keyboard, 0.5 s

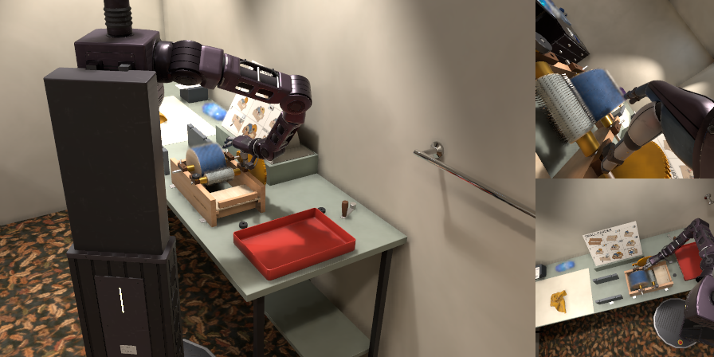R -103 807 1698, -30 80 52, -68 -57 47, 81, tips 8 -17 100, 20 89 104, 5 90 106, -9 34 56, -18 33 50. Base. Camera 963, 1 47 88, 100 -1 0

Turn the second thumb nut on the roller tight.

> d8 w32 thumb 3 5 1
